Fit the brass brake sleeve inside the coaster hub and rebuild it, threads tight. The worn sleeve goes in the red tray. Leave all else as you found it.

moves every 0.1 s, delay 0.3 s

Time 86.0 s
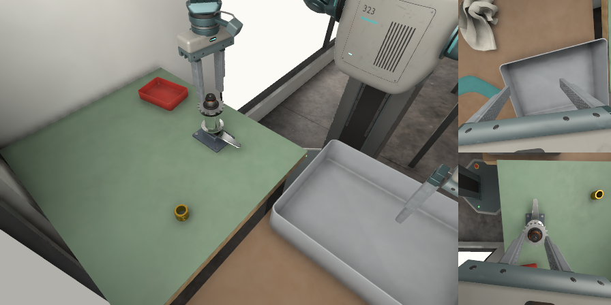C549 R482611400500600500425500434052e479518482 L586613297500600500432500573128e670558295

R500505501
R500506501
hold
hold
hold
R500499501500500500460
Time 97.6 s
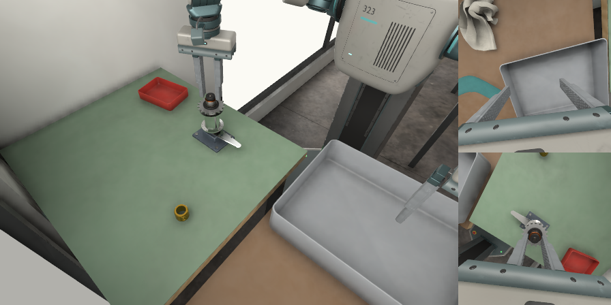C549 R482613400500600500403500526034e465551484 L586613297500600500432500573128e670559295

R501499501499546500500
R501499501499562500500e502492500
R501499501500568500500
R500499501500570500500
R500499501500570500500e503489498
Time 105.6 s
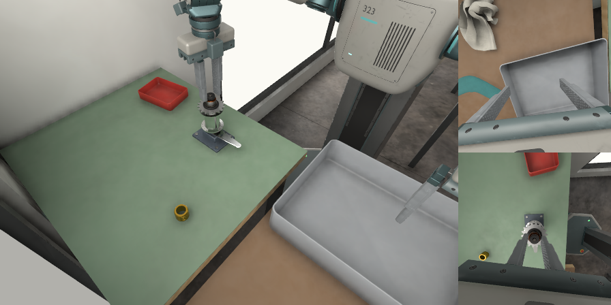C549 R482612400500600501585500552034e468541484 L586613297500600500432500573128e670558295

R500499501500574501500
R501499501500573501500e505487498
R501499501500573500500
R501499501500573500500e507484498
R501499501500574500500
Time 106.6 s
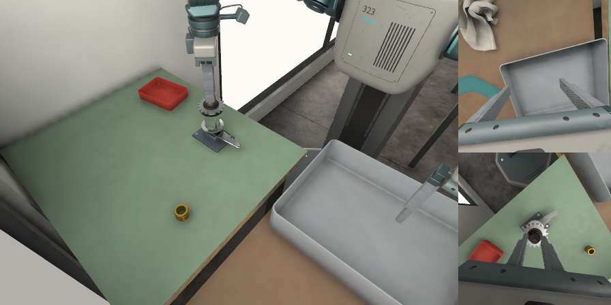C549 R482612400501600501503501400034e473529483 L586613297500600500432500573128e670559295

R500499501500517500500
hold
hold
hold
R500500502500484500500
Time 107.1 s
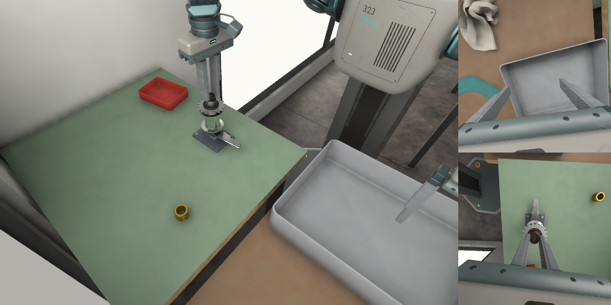C549 R482612400501600500425500433024e475524483 L586613297500600500432500573128e670559295

R500500502500461500500e495509499
R500500502500439500500
R500500502500429500500
R500500502500426500500
R500500502500426500500e492517500
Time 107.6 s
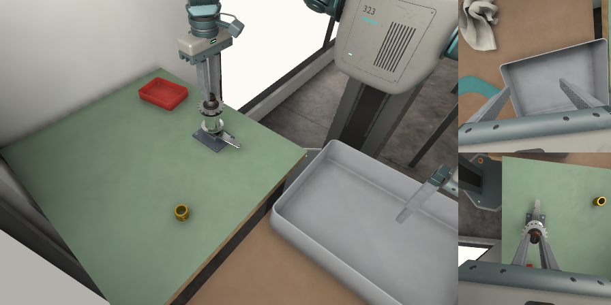C549 R482612400501600500437500423024e475525483 L586613297500600500432500573128e670558295

R500500502500426500500
R500500502500426500500
R500500502500426500500e494516499
R500500502500426500500
R500500501500426500500
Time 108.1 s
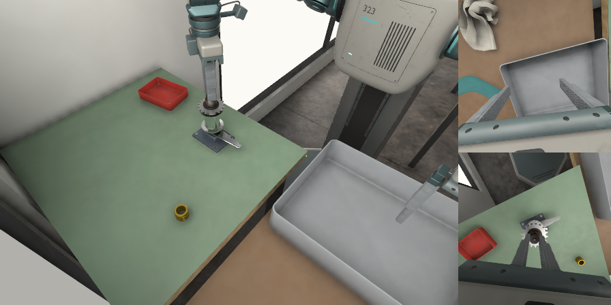C549 R482612400500600501538500408024e471532484 L586613297500600500432500573128e670558295

R500500501500426500500e495514498
R500500501500427500500
R500500501500428500500
R500500501500429500500e495514500
R501500501500430500500
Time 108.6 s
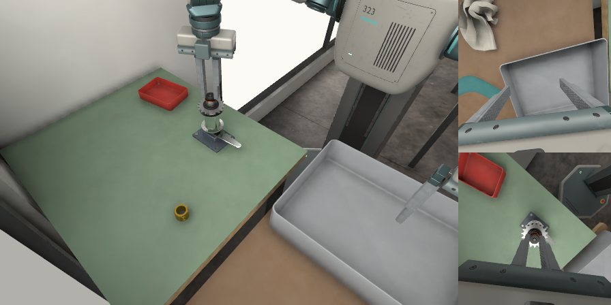C549 R482612400500600501600500492024e469538484 L586613297500600500432500573128e670559295

R501500501500430500500
R501500501500430500500e497511498
R501500501500429500500
R501500501500429500500
R501500502501429500500e497511497
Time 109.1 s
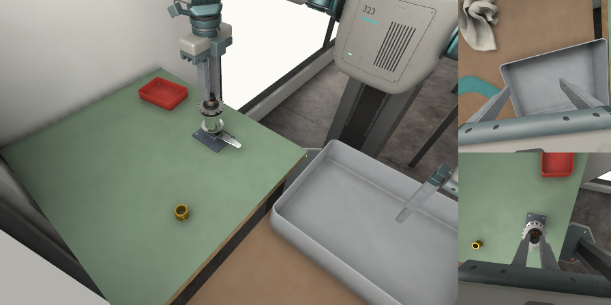C549 R482612400499600500555501583024e467544484 L586613297500600500432500573128e670558295

R501500502501429500500
R501500502501430500500
R501500502501430500500e498509495
R501500502501433500500
R501500502500453500500
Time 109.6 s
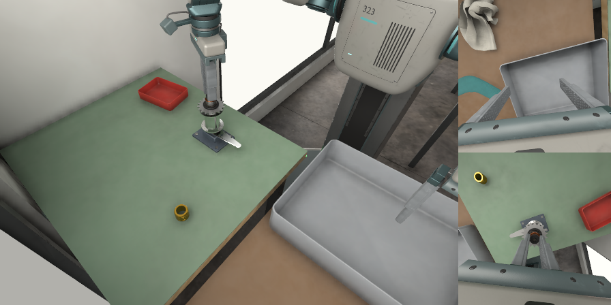C549 R482612400500600499464501593024e466548484 L586613297500600500432500573128e670559295

R501500502500475500500
hold
hold
hold
R501500502500501500510
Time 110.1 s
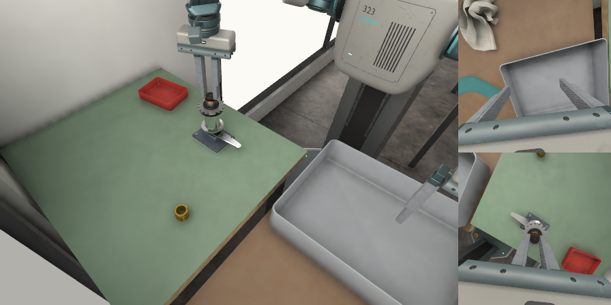C549 R482612400500600499404501527024e465552484 L586613297500600500432500573128e670559295

hold
hold
hold
R500499501500504500500
R500499501500523500500
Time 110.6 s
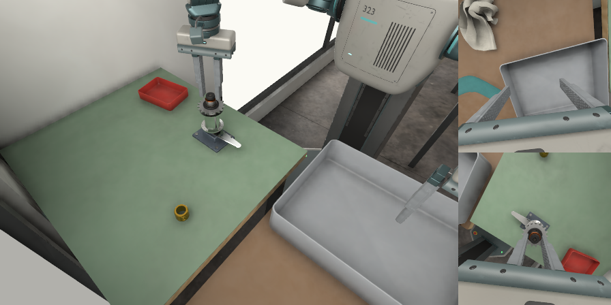C549 R482612400501600499403501526034e465552484 L586613297500600500432500573128e670559295

R500499501500545500500e502492498
R500499501500562500500
R501499501500568500500
R501499501500570500500
R501499501500570500500e503489497
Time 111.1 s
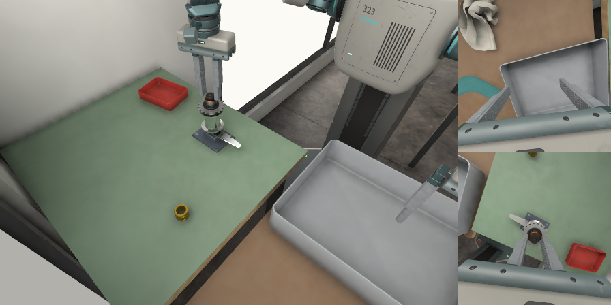C549 R482612400500600499412501547034e465551484 L586613297500600500432500573128e670559295

R500499501500570500500
R500499501500570500500
R500499501500571500500e503490498
R501499501500572500500
R501499501500573500500
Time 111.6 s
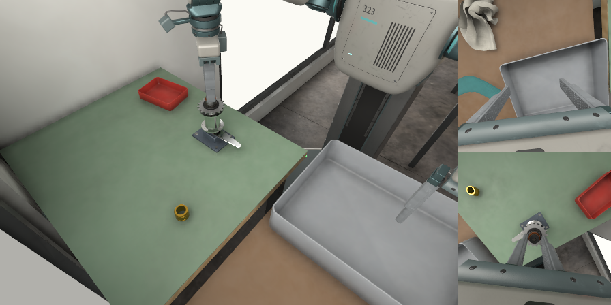C549 R482612400500600500495500600034e466546484 L586613297500600500432500573128e670559295

R501499502500573500500e504488498
R500499502500573500500
R500499501500574500500
R501499501500574500500e504488498
R501499501500574501500
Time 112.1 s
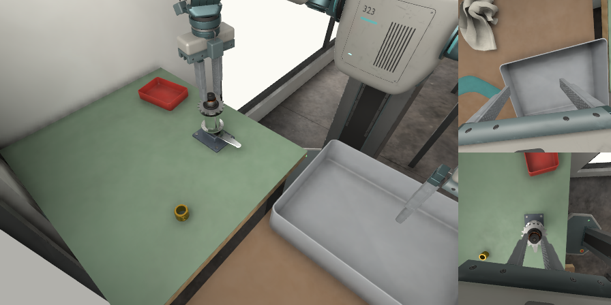C549 R482612400500600501579500561034e468542484 L586613297500600500432500573128e670559295

R500499501500573501500e506484498
R501499501500573501500
R501499501500573500500
R501499501500574500500e506485498
R500499501500574500500
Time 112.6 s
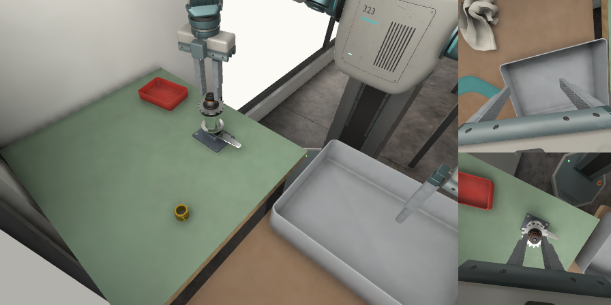C549 R482612400500600501585500448034e470536484 L586613297500600500432500573128e670558295

R500499501500574501500
R500499501500573501500e508483496
R501499501500573500500
R501499501500559500500
R501499502500537500466
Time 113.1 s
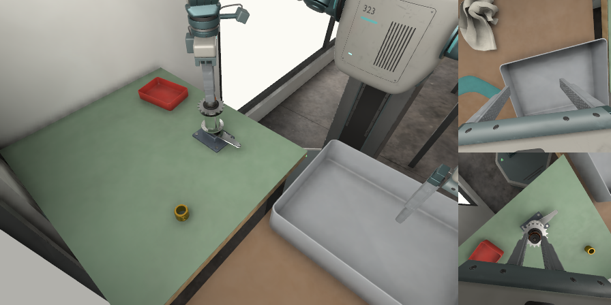C549 R482612400501600501492501400034e472529483 L586613297500600500432500573128e670558295

R500499501500517500500
hold
hold
hold
R500499502500484500500
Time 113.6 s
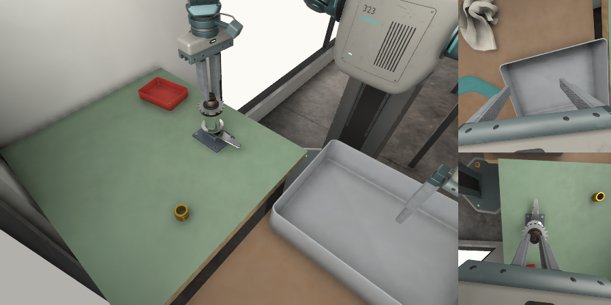C549 R482612400500600500426500432024e475524483 L586613297500600500432500573128e670558295

R500499502500461500500e495510499
R500499502500439500500
R500499502500429500500
R500499502500427500500e492518500
R500499502500426500500
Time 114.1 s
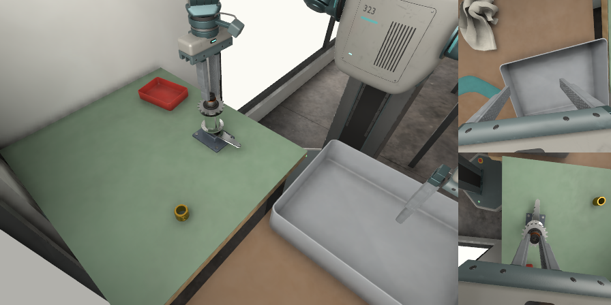C549 R482612400501600500431500428024e474525483 L586613297500600500432500573128e670558295

R500499502500426500500
R500499502500426500500e493516499
R500499502500426500500
R500499502500426500500
R500499502500426500500e495514498
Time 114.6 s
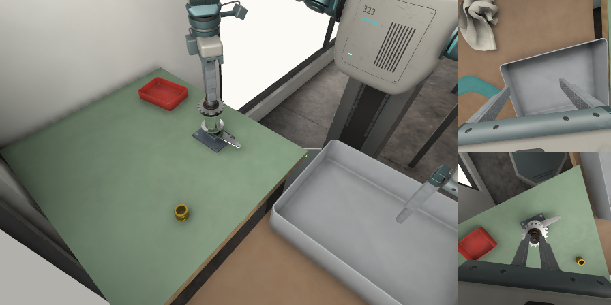C549 R482612400500600501538500408024e471532484 L586613297500600500432500573128e670559295

R500499501500426500500
R500499501500427500500
R500499501500428500500e496512497
R500499501500429500500
R501499501500429500500
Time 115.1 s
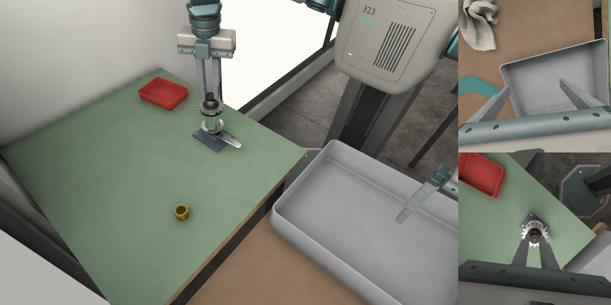C549 R482612400500600500600500492024e469538484 L586613297500600500432500573128e670559295

R501499502500429500500e496513498
R501499502500430500500
R501499502500430500500e497510498
R501499502500430500500
R501499502500429500500
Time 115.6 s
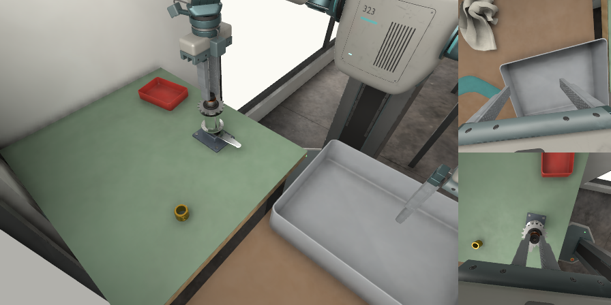C549 R482612400499600500555500584024e467544484 L586613297500600500432500573128e670559295

R501499502500429500500e498510497
R501500501500429500500
R501499501501430500500
R501499501501434500500e498508496
R501497502500453500500
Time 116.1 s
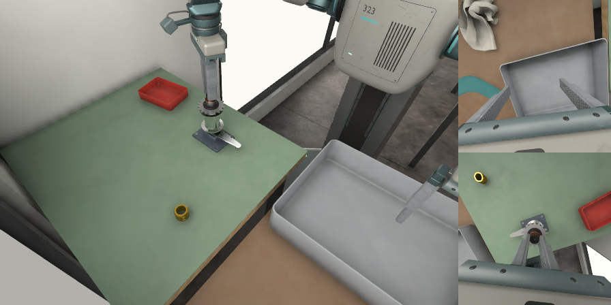C549 R482612400500600499464501593024e466549484 L586613297500600500432500573128e670558295

R500495502500475500500
hold
hold
hold
hold
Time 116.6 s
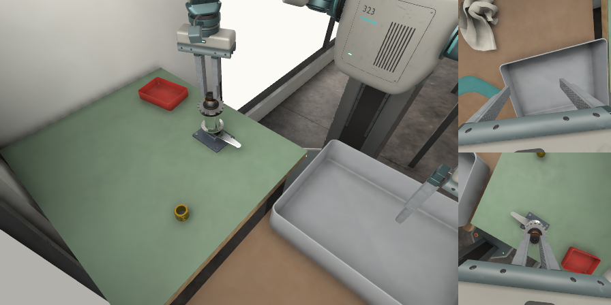C549 R482611400500600499404500527024e465551484 L586613297500600500432500573128e670559295

R501488501500503500500
R499478501500507500500
R490473500500514500500
R478479497500520500500
R462497494500525500500
R450516492500529501500
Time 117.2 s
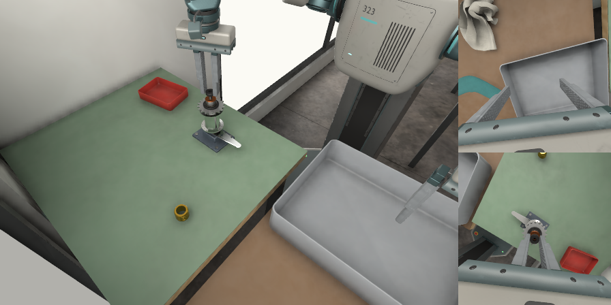C549 R482608400501600500404501529024e465549484 L586613297500600500432500573128e670559295

R445535492500532501500e496518493
R448548493500534501500e496520493
R455558494499534501500
R464565495499533501500
R473569497499530502500
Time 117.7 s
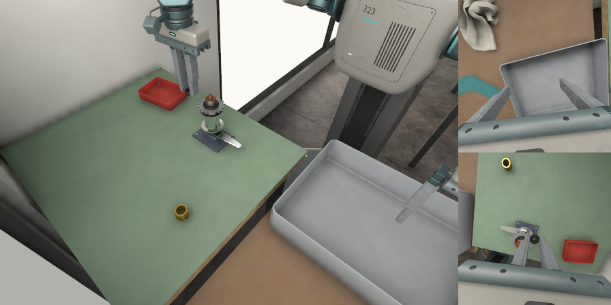C549 R466608397501600500421501561024e465550482 L586613297500600500432500573128e670559295

R481570498500526501500
R489563499500520501500
R494552500499514501500
R498535501499508501500
R500522501
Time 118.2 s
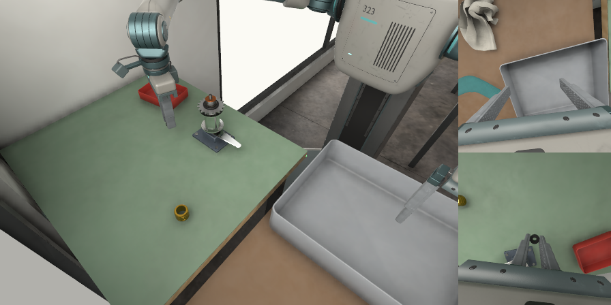C549 R450636395500600500458500591024e463563479 L586613297500600500432500573128e670558295

hold
hold
R501500501
hold
hold
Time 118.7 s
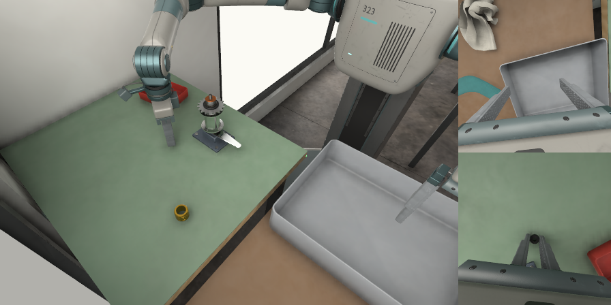C549 R449651394500600500470500595024e463571478 L586613297500600500432500573128e670558295

R501500501500500500515
hold
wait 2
R500491501500502500508
R500478501500507500500e501487499
R502459501500516500500
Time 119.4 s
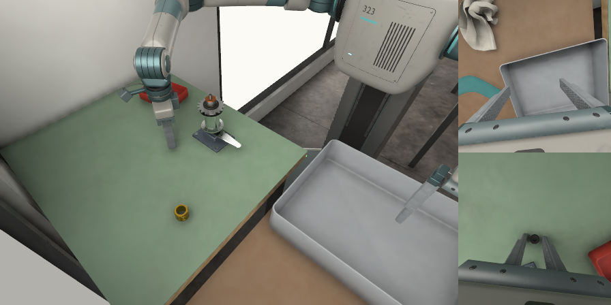C549 R449652394500600500470500595039e463571478 L586613297500600500432500573128e670559295

R506441502500526500500
R512430503500536500500
R519425504500544500500
R528427506500550500500e507459505
R536431507500553500500
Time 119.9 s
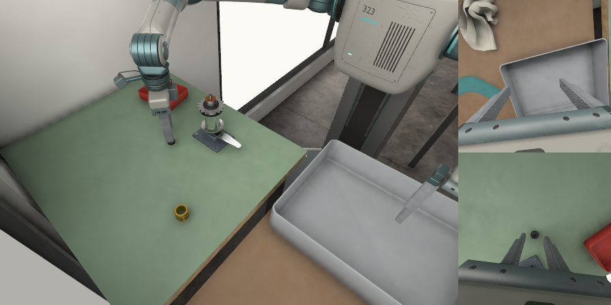C549 R449641395499600500485500599047e463565479 L585613297500600500432500573128e670559295

R546439509500555499500
R555449510500554499500
R558467511500551499500
R553489510500546499500e506481502
R539512508500537499500
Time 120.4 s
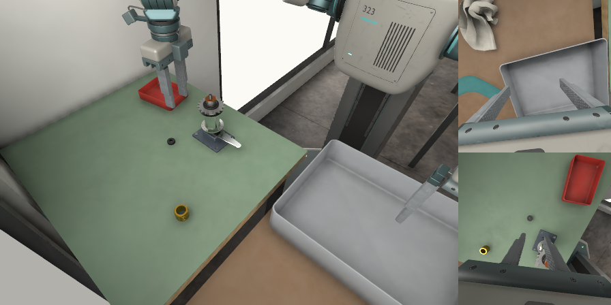C549 R462610397499600500555501584047e466548482 L586613297500600500432500573128e670559295

R522530505500527499500
R509535503500517499500
R503529502
R501517501
R501508501
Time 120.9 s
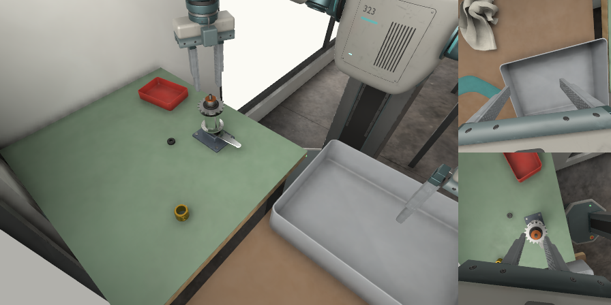C549 R481606400499600500594501535047e468540484 L586613297500600500432500573128e670559295

R501503501500500500460
R501500501500500500460
R500500501500500500460
R500499501500500500490
R500499501500500500490
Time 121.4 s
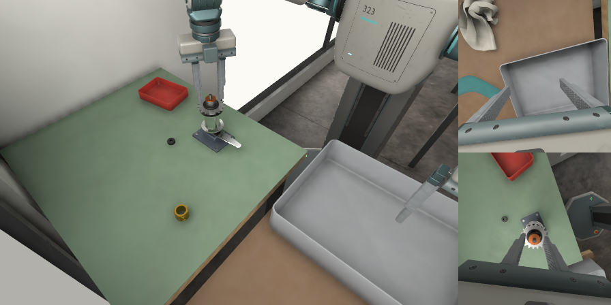C549 R482615400500600500596500528045e467544484 L586613297500600500432500573128e670559295

R500499501500500500490
hold
hold
R501499501
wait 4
R501499501
hold
hold
R501488501500503500500
R501476501500507500500
R500465500500513500500
R496466500500519500500e507479499
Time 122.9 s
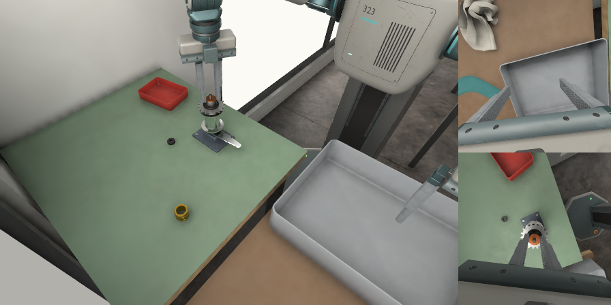C549 R482615400500600500596500528030e467544484 L586613297500600500432500573128e670559295

R482477498500525500500e505486498
R466494496500530500500
R450517494500533500500
R441537492500534501500
R442553492500534501500
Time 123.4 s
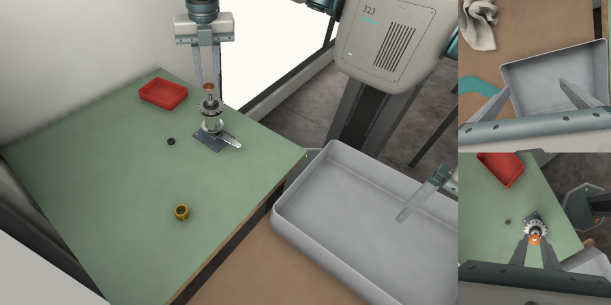C549 R481604400500600500599500511030e469538484 L586613297500600500432500573128e670558295

R449563493500533502500
R461571495500530501500e492534486
R471575497499526501500e493534488
R482572498499519501500
R490563500499513501500
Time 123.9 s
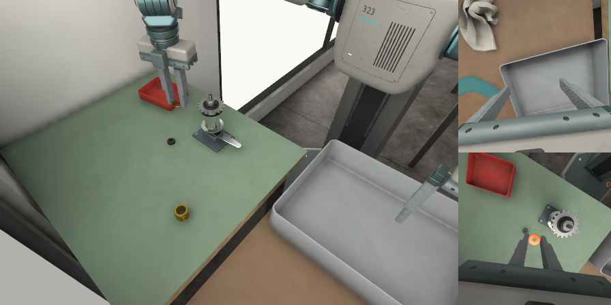C549 R460616396501600501593499463030e466546480 L585613297500600500432500573128e670559295

R497545500499507501500
R499527501
R501512501
R501504501
hold
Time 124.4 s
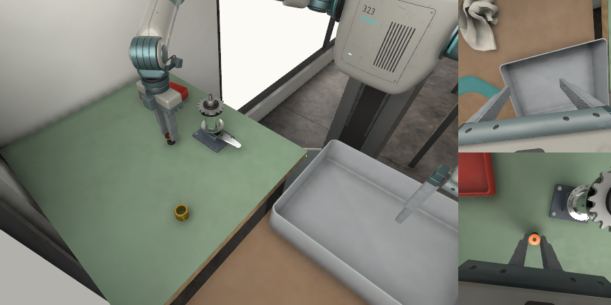C549 R449647395501600501576500435030e464559476 L586613297500600500432500573128e670559295

hold
hold
R500499501500500500514
hold
hold
hold
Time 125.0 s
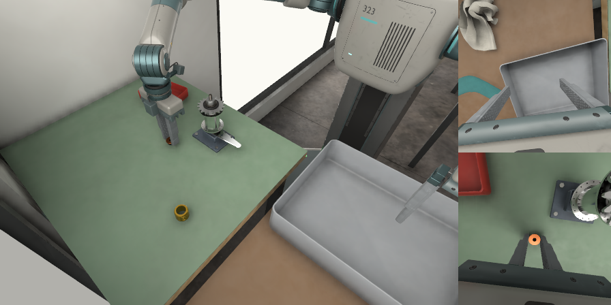C549 R449650395500600500575500434030e464561476 L586613297500600500432500573128e670558295

R501492501500503500500
R501478501500508500500
R503458501500517500500
R507440502500527500500
R515429503500538500500e508459505
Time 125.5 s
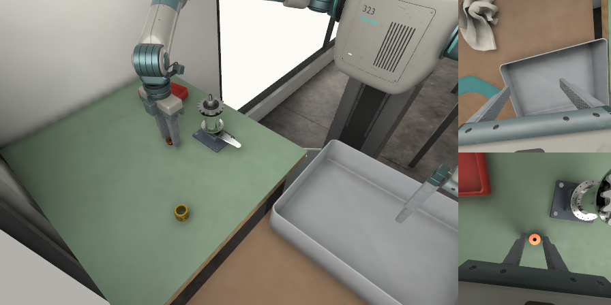C549 R449649395500600500574500433044e464561476 L586613297500600500432500573128e670558295

R522425504500547500500e510456506
R531428506501552500500e512455506
R539433507501555500500e513458507
R548443509501556500500e514459507
R556455510500556500500e515462508
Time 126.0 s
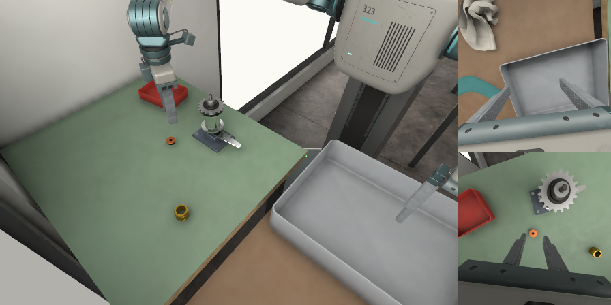C549 R454623396500600500533500406044e466547479 L586613297500600500432500573128e670558295

R557472510500553499500e513469506
R548493509500548499500e509480503
R534514506500541499500e504492498
R519532504500531499500e498504494
R508538502500520499500e495511493
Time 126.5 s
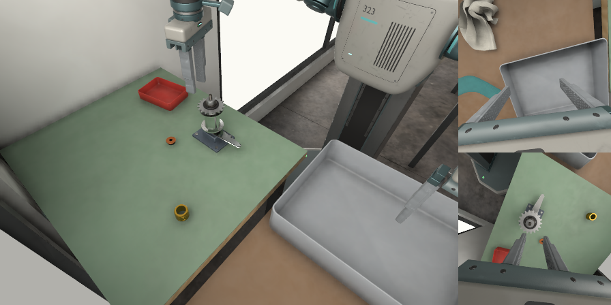C549 R475603399499600500454499411044e472530484 L586613297500600500432500573128e670559295

R502531502500510499500
R501520501500504499500
R501509501
R501503501500500500460
R501501501500500500460
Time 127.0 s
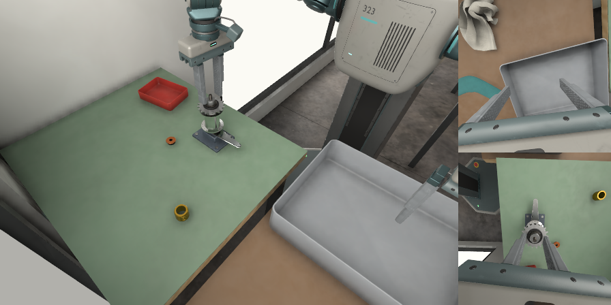C549 R482615400500600500425500434044e472530483 L585613297500600500432500573128e670558295

R500500501500500500471
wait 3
R501500502500492500500
R501500502500482500500
R501500502500462500500
R501500502500445500500
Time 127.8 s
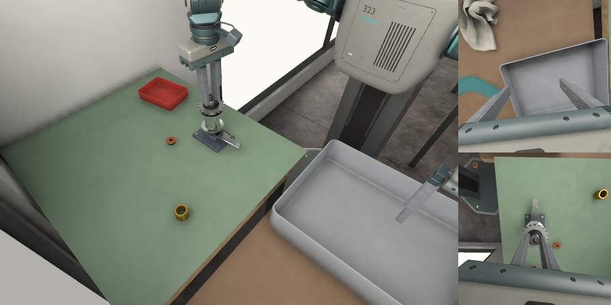C549 R482616400500600500425500434026e472531483 L586613297500600500432500573128e670558295

R501500502500432499500e494515499
R501500502500428499500
R501500502500427500500
R501500502500428500500
R501500501500427500500e495514498
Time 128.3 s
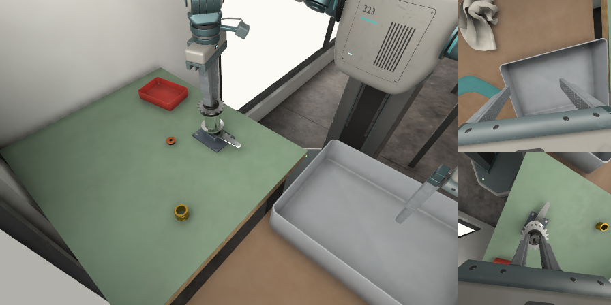C549 R482616400500600500472500404026e470535484 L586613297500600500432500573128e670558295

R501500501500427500500
R501500501500427500500
R501500501500428500500e496513497
R501500501500428500500
R501500501500427500500
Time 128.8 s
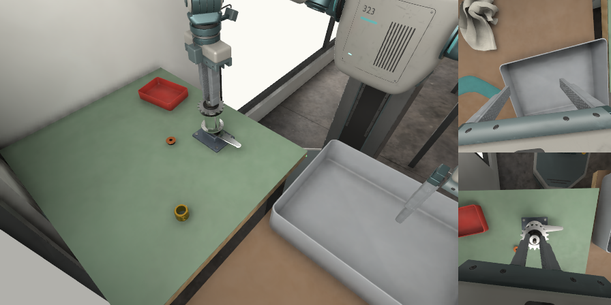C549 R482616400500600500563500422026e468540484 L586613297500600500432500573128e670558295

R501500501500427500500e497511497
R501500501500427500500
R501500501500427500500
R501500501500427500500e497511498
R501500501500427500500
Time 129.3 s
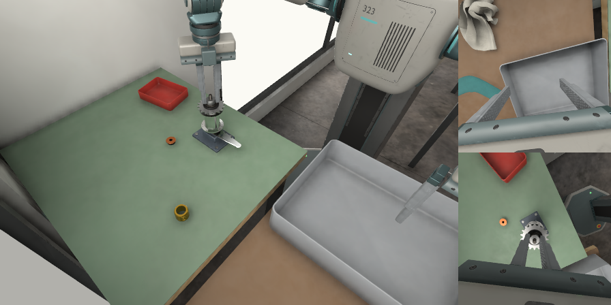C549 R482616400500600500596500529026e466546484 L586613297500600500432500573128e670558295

R501500501500427500500
R501500501500427500500e498510498
R501500501500428500500
R502500501500428500500
R502500501500428500500e498509498
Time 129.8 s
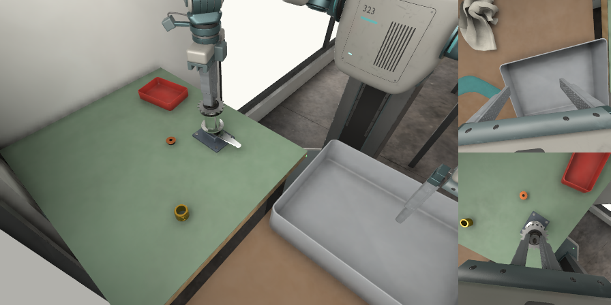C549 R482616400500600500530500595026e465550484 L586613297500600500432500573128e670558295

R502500501500427500500
R501500502500431500500
R501500502500451500500
R501500502500474500500
hold
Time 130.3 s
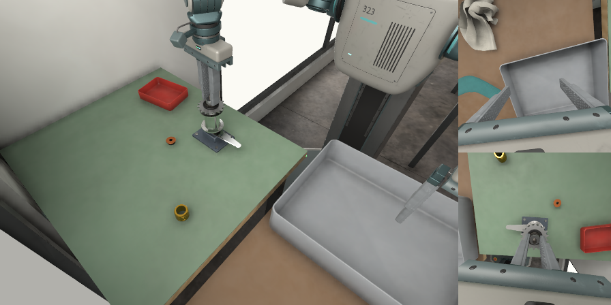C549 R482616400500600500424500564026e465553484 L585613297500600500432500573128e670559295

hold
hold
R501500502500500500510
hold
hold
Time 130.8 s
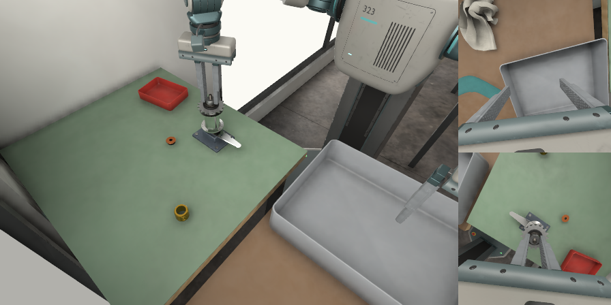C549 R482616400500600499404500526026e464555484 L586613297500600500432500573128e670559295

hold
R500499501500504500500
R500499501500523500500e501495498
R500499501500545500500
R501499501500562500500
